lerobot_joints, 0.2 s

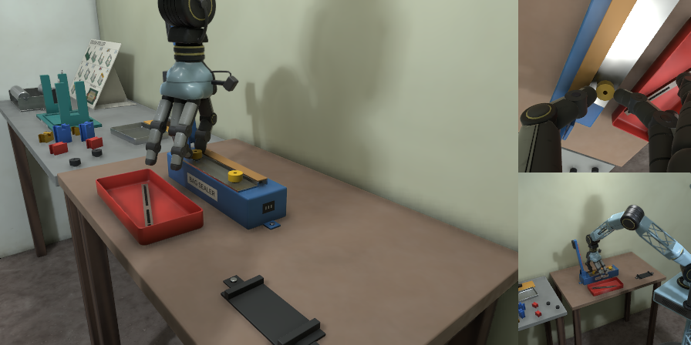R joints -39 47 -34 93 32 50 163, 758 200 99, 0 0 -100, -99 -17 0, 23, tips 0 -23 175, 30 102 173, 0 23 178, -30 102 173. Torso joints 531. Camera 171 -388 355, 76 54 -36, 58 -81 1
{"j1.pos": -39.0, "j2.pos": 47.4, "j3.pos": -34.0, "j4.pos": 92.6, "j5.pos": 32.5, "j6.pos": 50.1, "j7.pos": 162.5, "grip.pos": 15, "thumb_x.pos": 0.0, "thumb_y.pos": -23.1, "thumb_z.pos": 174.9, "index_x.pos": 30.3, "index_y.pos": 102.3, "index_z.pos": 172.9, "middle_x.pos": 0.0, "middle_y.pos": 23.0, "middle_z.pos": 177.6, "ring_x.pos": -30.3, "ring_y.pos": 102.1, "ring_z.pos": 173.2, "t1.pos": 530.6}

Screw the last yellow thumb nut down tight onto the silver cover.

{"j1.pos": -36.4, "j2.pos": 46.1, "j3.pos": -30.0, "j4.pos": 92.7, "j5.pos": 28.6, "j6.pos": 49.0, "j7.pos": 147.7, "grip.pos": 16, "thumb_x.pos": 0.0, "thumb_y.pos": -24.1, "thumb_z.pos": 174.9, "index_x.pos": 30.3, "index_y.pos": 104.7, "index_z.pos": 171.7, "middle_x.pos": 0.0, "middle_y.pos": 24.0, "middle_z.pos": 177.6, "ring_x.pos": -30.3, "ring_y.pos": 104.2, "ring_z.pos": 171.7, "t1.pos": 530.6}
